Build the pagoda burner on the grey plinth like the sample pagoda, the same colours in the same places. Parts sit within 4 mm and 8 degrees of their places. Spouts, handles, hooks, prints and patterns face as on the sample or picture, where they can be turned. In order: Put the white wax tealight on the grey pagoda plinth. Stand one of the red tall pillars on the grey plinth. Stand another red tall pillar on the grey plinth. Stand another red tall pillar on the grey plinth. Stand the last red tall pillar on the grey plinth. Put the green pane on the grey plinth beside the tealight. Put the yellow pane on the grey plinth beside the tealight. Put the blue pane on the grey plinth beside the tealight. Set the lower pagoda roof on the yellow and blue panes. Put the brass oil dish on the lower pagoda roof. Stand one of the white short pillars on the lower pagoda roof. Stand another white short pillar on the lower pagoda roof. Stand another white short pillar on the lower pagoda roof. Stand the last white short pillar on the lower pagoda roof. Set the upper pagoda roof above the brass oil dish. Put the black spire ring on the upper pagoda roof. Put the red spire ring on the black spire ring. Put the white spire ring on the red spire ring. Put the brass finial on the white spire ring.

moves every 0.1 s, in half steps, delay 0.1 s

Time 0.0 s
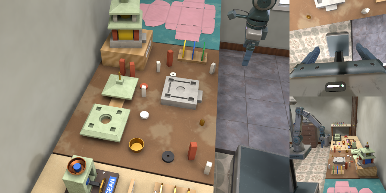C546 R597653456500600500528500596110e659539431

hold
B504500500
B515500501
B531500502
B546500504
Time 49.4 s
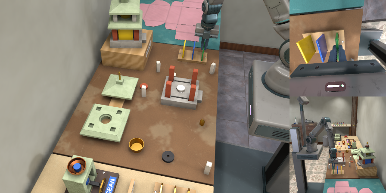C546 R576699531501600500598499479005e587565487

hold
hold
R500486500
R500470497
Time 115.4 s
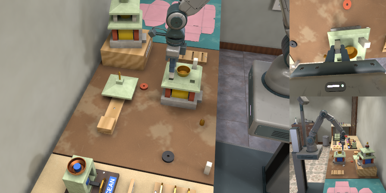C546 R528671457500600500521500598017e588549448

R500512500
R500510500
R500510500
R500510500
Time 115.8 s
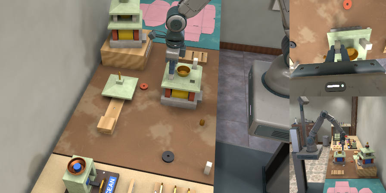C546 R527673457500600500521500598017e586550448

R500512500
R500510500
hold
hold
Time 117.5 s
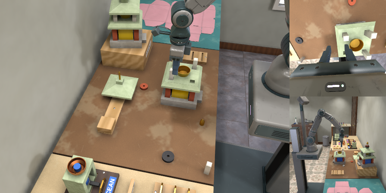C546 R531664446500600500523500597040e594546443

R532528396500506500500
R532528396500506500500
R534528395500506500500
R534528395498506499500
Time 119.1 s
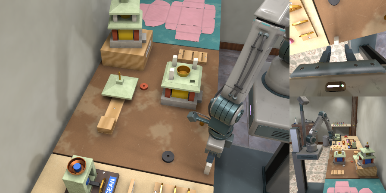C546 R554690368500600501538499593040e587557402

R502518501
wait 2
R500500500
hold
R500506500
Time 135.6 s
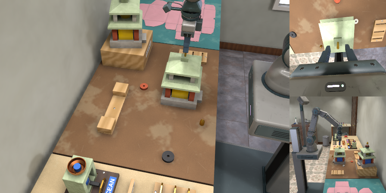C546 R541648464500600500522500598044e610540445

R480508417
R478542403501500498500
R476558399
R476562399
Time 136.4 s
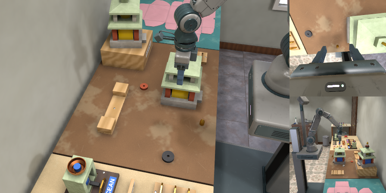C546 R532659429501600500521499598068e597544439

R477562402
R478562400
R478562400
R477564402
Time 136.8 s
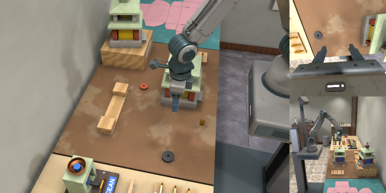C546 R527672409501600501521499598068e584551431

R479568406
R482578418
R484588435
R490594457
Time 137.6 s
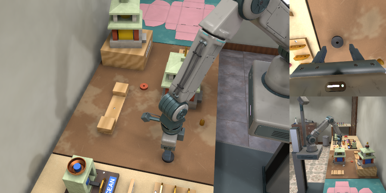C546 R521704383501600500521500598068e562574411

hold
hold
hold
hold
R500516503
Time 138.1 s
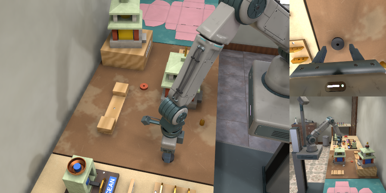C546 R521707383500600500521500598068e561576410

R502530501
R500540500
R498534499
R500522500
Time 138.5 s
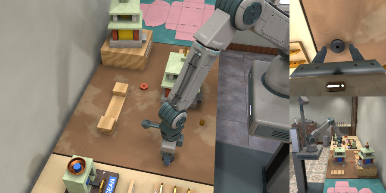C546 R521712383500600500521500598068e559579409

hold
hold
R500500500500500500464
hold
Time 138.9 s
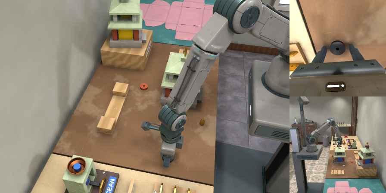C546 R521714383500600500521500598068e558581408

hold
hold
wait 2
R500486500
R502468504e509476517
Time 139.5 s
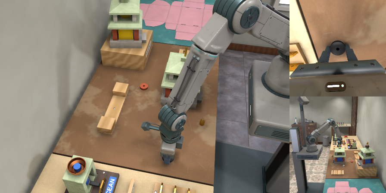C546 R521714383500600500521500598044e558581408

R504444521
R508426542
R516418565
R521420581
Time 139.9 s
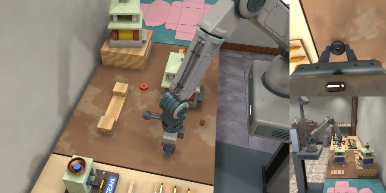C546 R522702388500600500521500598044e562573414

R521422591
R519422590
R519422590
R521424591
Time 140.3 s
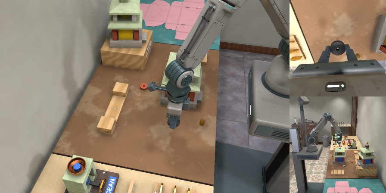C546 R526687406500600500521500598044e572559427

R521424591
R522424590
R521422591
R521422591
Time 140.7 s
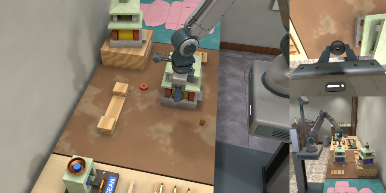C546 R531671425500600500521500598044e586549438

R519422590
R519424590
R519424590
R519424590
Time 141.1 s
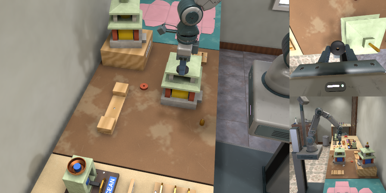C546 R535655443500600500521500598044e602542443

R519426587
R518434582
R516462568
R512494550
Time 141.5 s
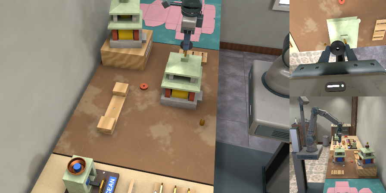C546 R539641460500600501521499598044e613539444

R505518529
R502528511
R500520503
hold
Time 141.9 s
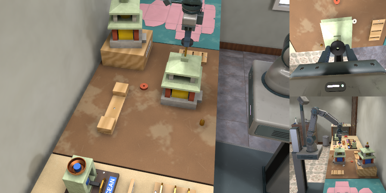C546 R541645465501600501522499598044e612539445

R500500500
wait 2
R500502500
R500506500
R500510500
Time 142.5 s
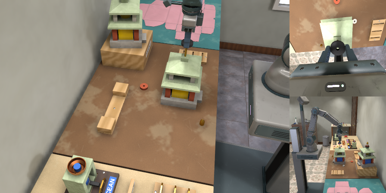C546 R541645465501600501521499598044e612539446

R500512500
R500512500
R500512500
R500512500
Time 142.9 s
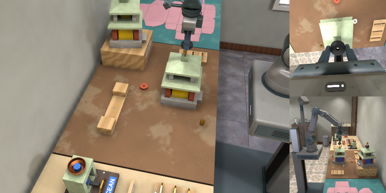C546 R541647465501600501521499598044e611540446

R500512500
R500512500
R500510500
R500510500
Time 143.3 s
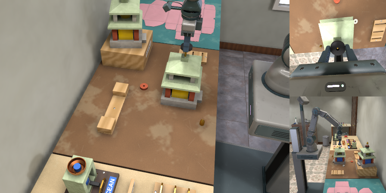C546 R541650465501600501521499598044e609540447

R500510500
R500512500
R500512500
R500512500
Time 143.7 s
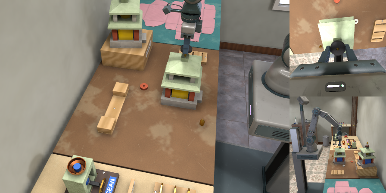C546 R541652465501600501521499598044e608541447

R500510500
R502510501
R502512501
R500512500
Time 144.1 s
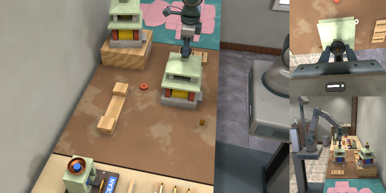C546 R541654465501600501521499598044e607541448

R500512500
R500510500
R501510498
R500510500
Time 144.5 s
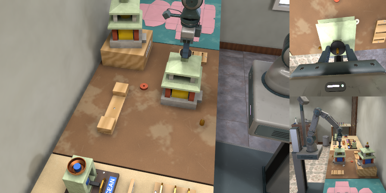C546 R541657465501600501521499598044e605542449

R500512500
R500510500
hold
hold
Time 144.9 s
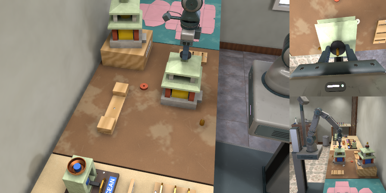C546 R541659465501600501521499598044e604542449

R500500500498500499516
hold
R500500500500500500500
hold
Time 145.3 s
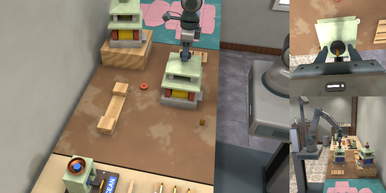C546 R541659465501600500521500598060e604542449

R500498500
R500488500
R499476502
R490468503
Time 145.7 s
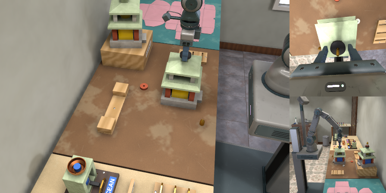C546 R541658465501600500521499598060e604542449

R484470505500504500500
R474484508500516500500
R467500510500530500500
R457516513500538500500
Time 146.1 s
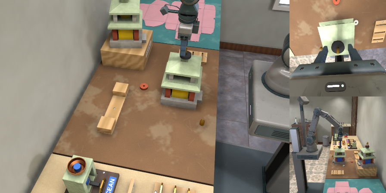C546 R538653466501600500526499597060e605542448

R449524514500540500500
R445526516500540500500
R445524516500538500500
R445524516500540500500
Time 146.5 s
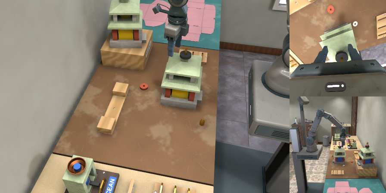C546 R528657469501600500551500586060e595546451

R446524514502540501500
R446524514502540501500
R446524514502538501500
R448526516500540500500
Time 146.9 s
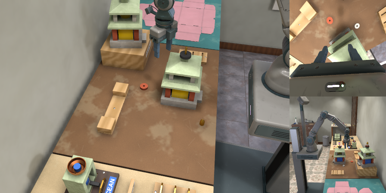C546 R517662472501600500573499569060e585551453

R451528515499540502500
R456530514500540503500
R462532511502538501500e462532507
R468536509500530500500
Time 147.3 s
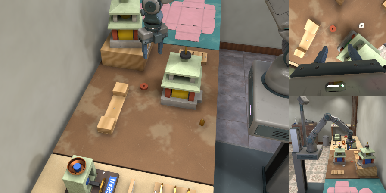C546 R507667475500600500589500545060e575558454

R471544508500520500500
R476564509502510501500
R478584506
R486598502
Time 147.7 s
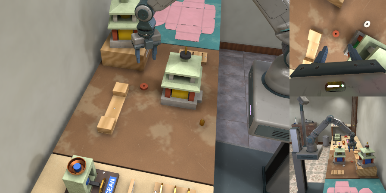C546 R501677477501600500595499531060e567566455

R494600501499500502500
R500598500
R502588501
R500566500500500500500
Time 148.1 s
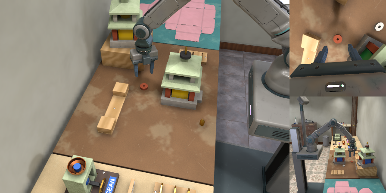C546 R499697477500600500595500530060e558577458

R500542500
R500520500
hold
hold
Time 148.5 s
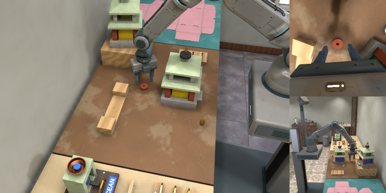C546 R499707477500600500595500530060e555583459

hold
R500514500
R500530500
R500538500
R499534502
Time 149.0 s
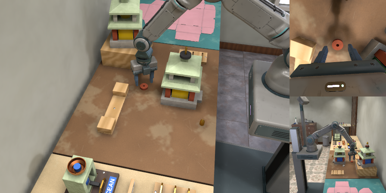C546 R499710478500600500595500530060e553585459

R500522500
hold
hold
R500498500500500500465
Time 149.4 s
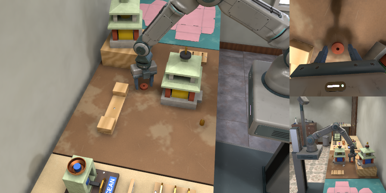C546 R499714478500600500595500530060e552588460

hold
hold
R500500500
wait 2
R500488500
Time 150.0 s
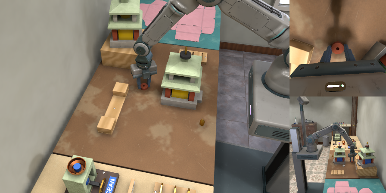C546 R499714478500600500595500530037e552588460

R500472500
R500444500
R500420500
R500400500
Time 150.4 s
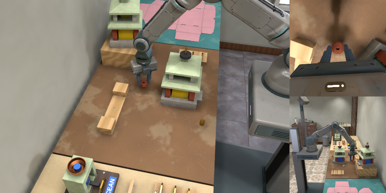C546 R499707478500600500595500530037e554585459

R502392501
R502388501
R502386501
R506386499
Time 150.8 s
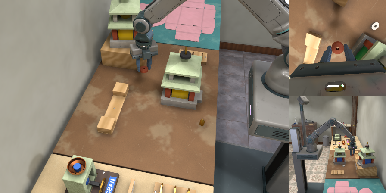C546 R499685478500600500595500530037e562572456

R512388497
R533396490
R552406484
R574422479
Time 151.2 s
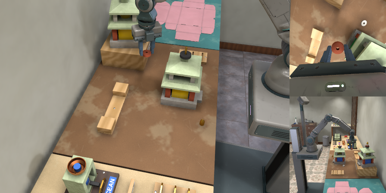C546 R503663476500600500595500530037e573560453

R587434475
R595444472
R595446472
R595448472
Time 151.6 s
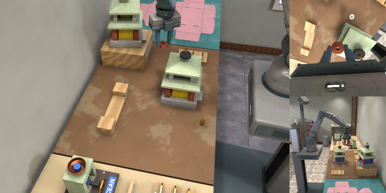C546 R521650471500600500595500530037e590548448

R591452474
R577468478
R557488485
R532510491
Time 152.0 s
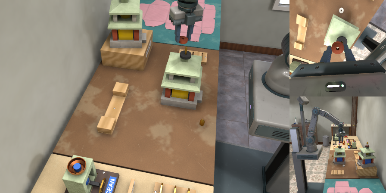C546 R538642466500600500595500530037e609540443

R512522497
R503518500
R500508500
hold
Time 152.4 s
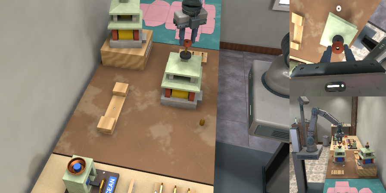C546 R541645465500600500595500530037e611539443

hold
hold
R500502500
R500506500
R500512500
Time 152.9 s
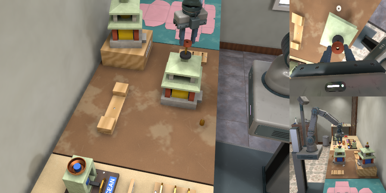C546 R541645465500600500595500530037e611539443

R500512500
R500510500
R500510500
R500512500
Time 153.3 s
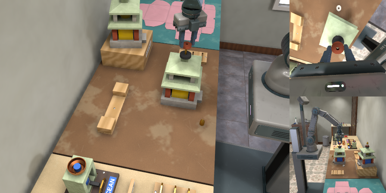C546 R541647465500600500595500530037e610540443

R500512500
R500510500
R500510500
R500510500
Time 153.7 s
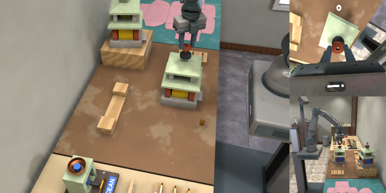C546 R541650465500600500595500530037e609540443

R500512500
R500510500
R500510500
R499510502
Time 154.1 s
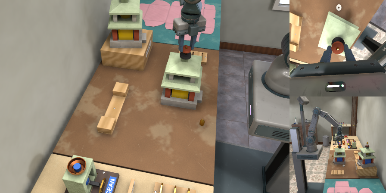C546 R541652465500600500595500530037e607541443

R500512500
R500512500
R500510500
R500510500
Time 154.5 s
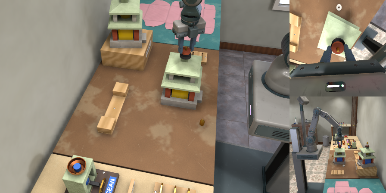C546 R541654465500600500595500530037e606541444

R500512500
hold
R500504500
hold
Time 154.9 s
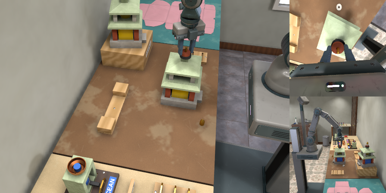C546 R540656465500600500595500530037e604541444

hold
R500500500500500500516
hold
hold
hold
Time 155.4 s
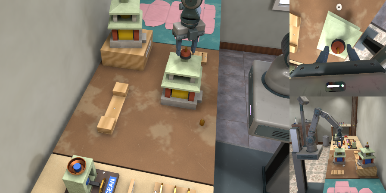C546 R540656465500600500595500530053e604541444

R502492501
R502478501
R501466506
R496460515
R495472526494506501500
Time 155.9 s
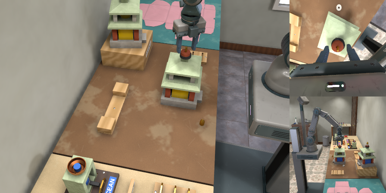C546 R541652465500600500595500530053e607541444

R495494534486518499500
R493522542477526497500
R489540554473530499500
R487550566473532499500
